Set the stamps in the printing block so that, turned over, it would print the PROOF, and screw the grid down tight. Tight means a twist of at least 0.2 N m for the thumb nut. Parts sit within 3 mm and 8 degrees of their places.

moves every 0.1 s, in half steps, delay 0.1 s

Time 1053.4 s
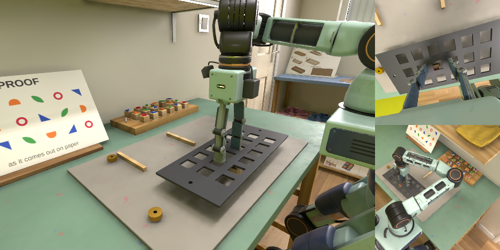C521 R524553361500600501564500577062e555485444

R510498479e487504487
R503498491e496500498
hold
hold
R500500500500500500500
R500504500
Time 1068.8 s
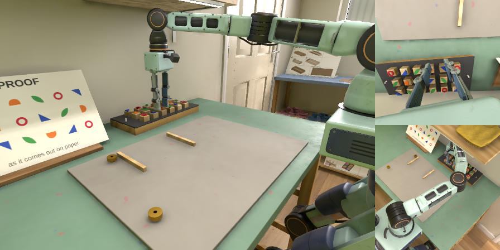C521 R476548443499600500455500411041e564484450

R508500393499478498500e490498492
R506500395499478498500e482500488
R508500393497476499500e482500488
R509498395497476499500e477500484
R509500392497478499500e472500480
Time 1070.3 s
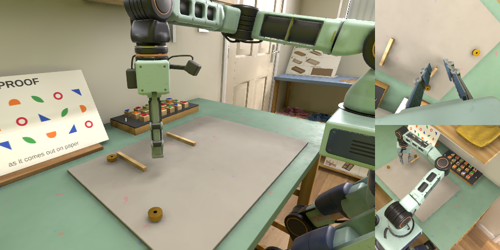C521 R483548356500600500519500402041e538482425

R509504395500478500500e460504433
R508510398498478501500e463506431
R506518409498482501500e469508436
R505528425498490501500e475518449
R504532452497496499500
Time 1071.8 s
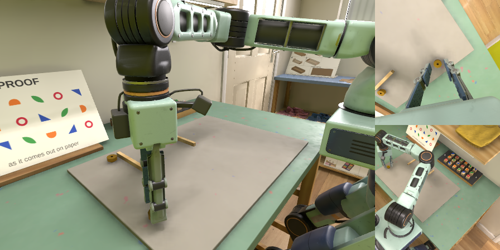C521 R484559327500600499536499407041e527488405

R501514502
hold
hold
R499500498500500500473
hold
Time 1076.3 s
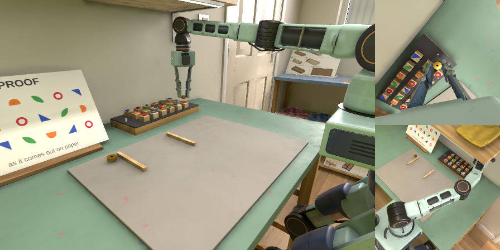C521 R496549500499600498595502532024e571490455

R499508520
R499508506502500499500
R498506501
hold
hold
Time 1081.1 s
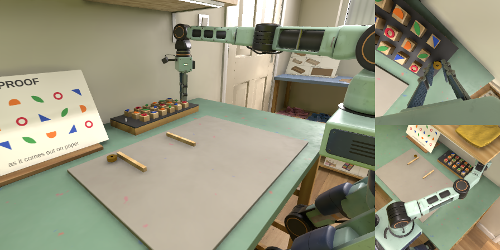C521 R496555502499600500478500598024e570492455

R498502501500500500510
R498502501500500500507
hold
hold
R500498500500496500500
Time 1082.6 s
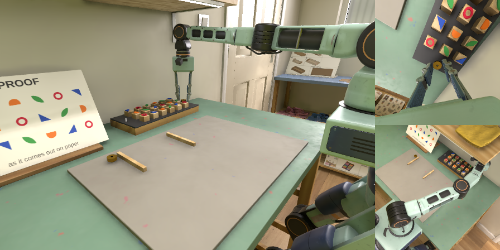C521 R495555502499600499404499474032e569492455

R500500500503392501500e504502502
R500500500501394502500
R502500499500392500500
R500496500500392500500e494500499
R500500500502394499500
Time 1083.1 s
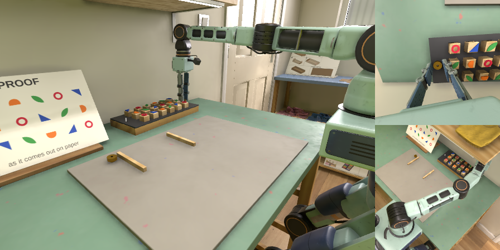C521 R496555502499600499472499404032e570493455

R500502500502394499500
R500500500500394500500
R500500500500392500500e500504500
R500500500500394500500
R500502500500394500500
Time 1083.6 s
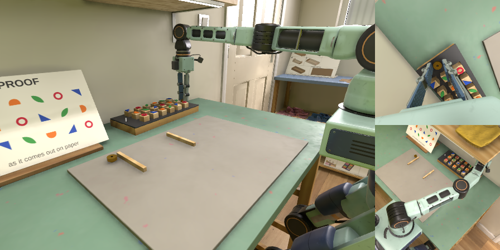C521 R496555502499600499567500425032e570492455

R500500500501394502500e502502503
R498500501501392502500
R501500502500394500500
R500500500502398499500e497502499
R500500500503422501500
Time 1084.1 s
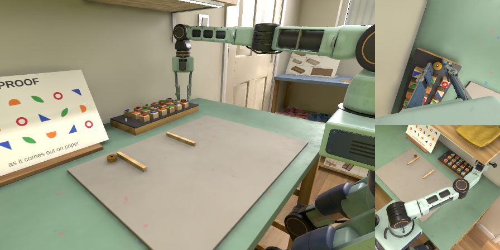C521 R496555502499600499599501516032e569493455

R500502500500454500500
R500500500500478500500
R499500498500492500500
hold
R500500500500502500482
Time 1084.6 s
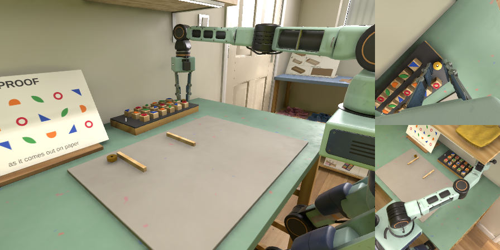C521 R496555502499600500593501537032e570493455

hold
R500500500500500500500
hold
hold
hold
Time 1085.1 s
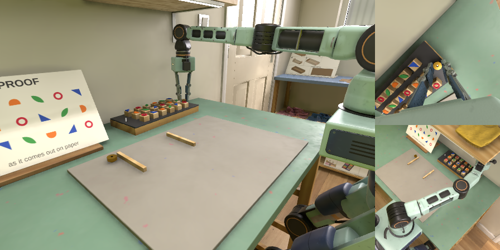C521 R496556502499600500593501537024e570493455

R500500500500506500500
R500500500500530500500
R500500500500558500500
R500500500500584500500e500504500
R500500500498600501500
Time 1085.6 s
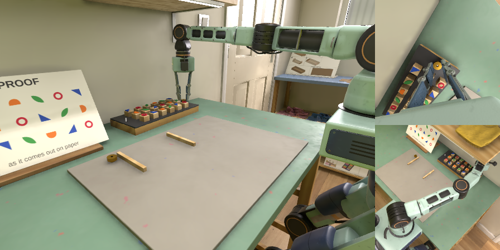C521 R496556502499600500600501498024e570493455

R500500500498606501500
R500500500500608500500e503502501
R500500500500608500500
R500500500500608500500
R500500500500606500500e497500499
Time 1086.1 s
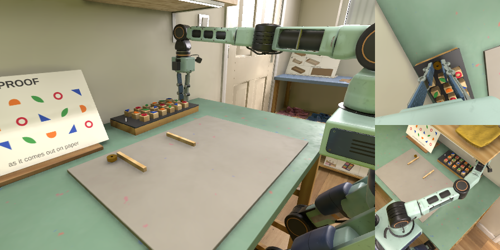C521 R496556502499600500551500414024e570492455

R500500500500608500500
R500500500500608500500
R500500500498608501500e498502501
R500500500498606501500
R500500500500608500500e500504500
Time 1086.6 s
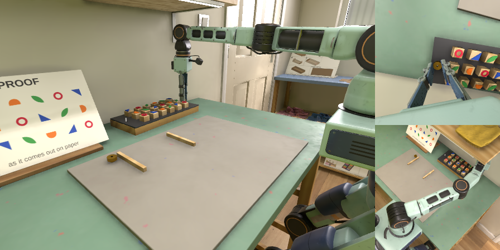C521 R496556502499600500454499411024e570492455

R500500500500608500500
R500498500498608501500
R500498500498606501500e498502501
R500498500500608500500
R500498500500608500500
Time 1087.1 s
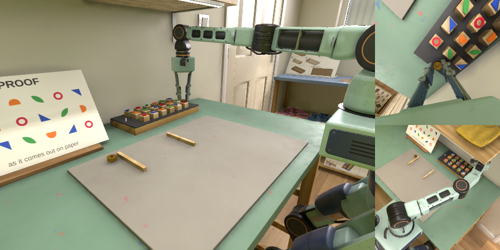C521 R495556502499600499400499493024e570493455

R500498500500606500500e502500499
R500498500500606500500
R500498500500606500500
R500498500500608500500e500504500
R500498500500604500500
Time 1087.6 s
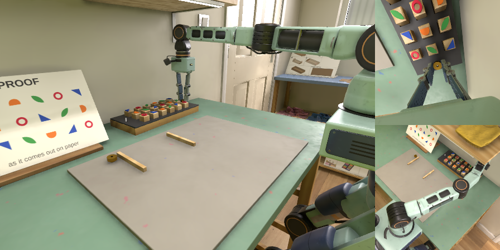C521 R495556502499600499440500580024e569493455

R500498500500578500500
R500498500500546500500
R500498500500522500500
R500498500500508500500
hold
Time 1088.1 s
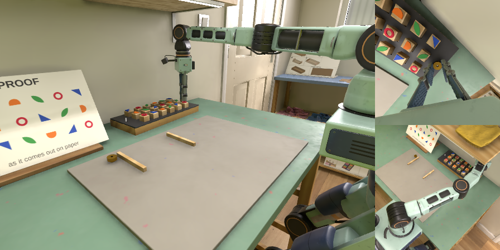C521 R495556502499600500478500598024e570493455

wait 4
R500496500
hold
hold
R500496500500500500510
R500496500500500500508
hold
hold
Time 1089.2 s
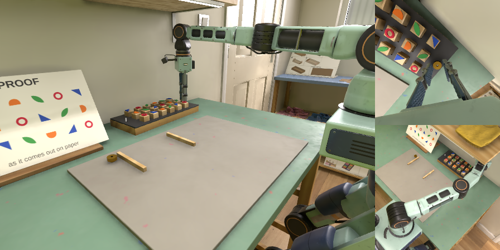C521 R495555502499600500478500598032e569492455

R500502500500484500500
R500502500500456500500
R500500500500428500500e504506499
R501500502500408500500
R501500502500398500500
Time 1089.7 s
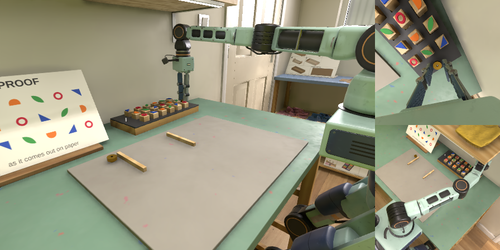C521 R496555502499600500434500575032e569493455

R500500500500392500500
R500500500500392500500e504504499
R500500500500392500500
R500500500500392500500
R500500500500394500500e502502499
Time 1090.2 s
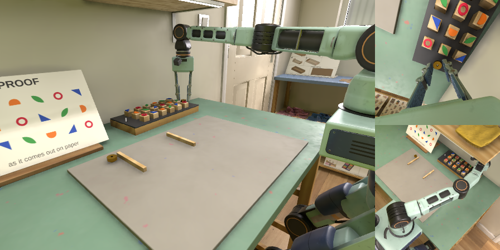C521 R495555502499600499401499483032e570492455

R500500500500394500500
R500502500500394500500
R500500500500392500500e503502498
R500498500500394500500
R500500500500394500500
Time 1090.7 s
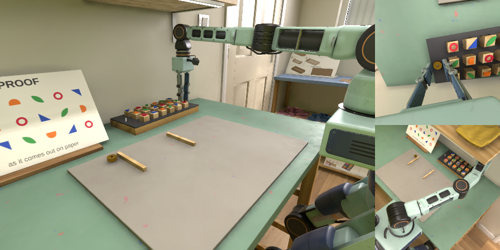C521 R496555502499600499461499408032e569493455

R500500500503392501500e503502505
R500500500503392501500
R500500500500392500500
R500500500500394500500e497502499
R500500500500392500500
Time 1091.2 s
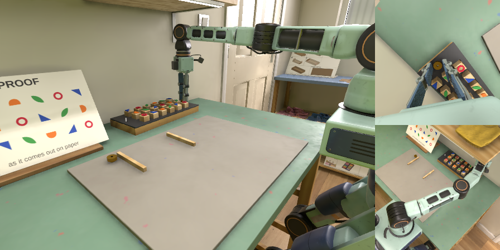C521 R495555502499600499559500419032e570493455

R500500500500394500500
R500500500500394500500e499500498
R500500500503394501500
R500500500503394501500
R500500500500408500500e499500498
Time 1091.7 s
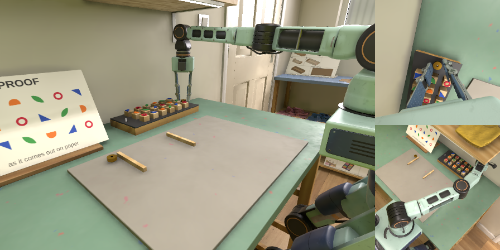C521 R496555502499600500600501506032e571492455

R500500500500436500500
R500502500500464500500
hold
hold
hold
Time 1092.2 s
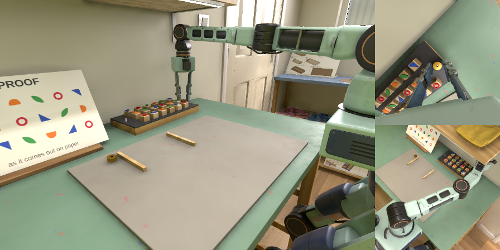C521 R496555502499600500593501537032e570492455

R500500500500500500481
hold
hold
hold
hold
hold
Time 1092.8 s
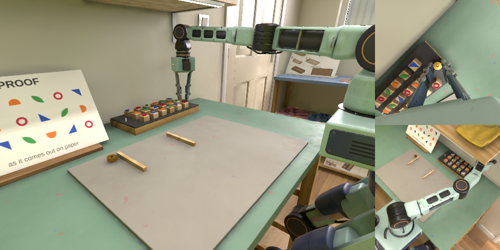C521 R495556502499600500593501537023e570492455

R500500500500516500500
R500500500500546500500e498504501
R500500500500572500500
R500500500500592500500
R500500500500604500500e497500499
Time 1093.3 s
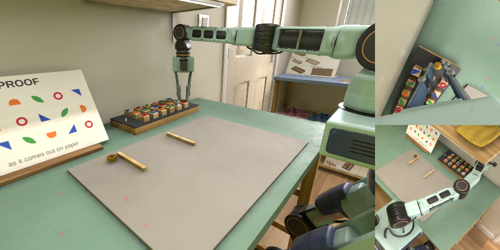C521 R496556502499600500599501488023e570492455

R500500500500608500500
R500500500498606501500e498502501
R500500500498608501500
R500500500498608501500e498502501
R500500500498608501500
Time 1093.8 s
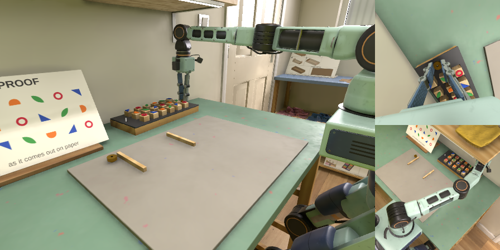C521 R496556502499600500542500409023e570493455

R500500500498606501500e497502502
R500500500498608501500
R500500500498610501500
R500498500498606501500e494504499
R500498500498606501500
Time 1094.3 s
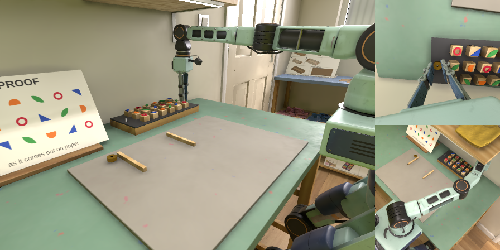C521 R496556502499600500445499416023e570493455

R500498500498606501500
R500498500498606501500e498498501
R500498500498608501500
R501498502498608501500e503502501
R501498502498608501500
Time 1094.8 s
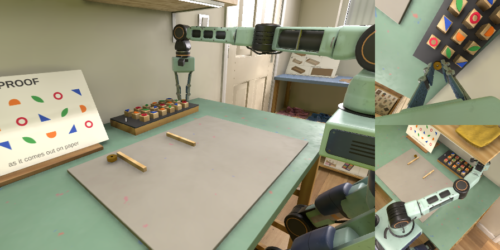C521 R496556502499600500400499502023e570493455

R501498502500608500500
R500498500500606500500e500500500
R500498500500606500500
R501498502500606500500e503504501
R501498502500592500500
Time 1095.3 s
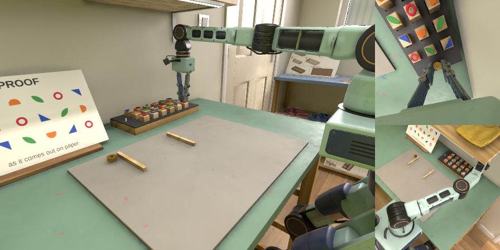C521 R495556502499600499449500586023e570493455

R501498502500564500500
R501498502500536500500
R500498500500514500500
hold
hold
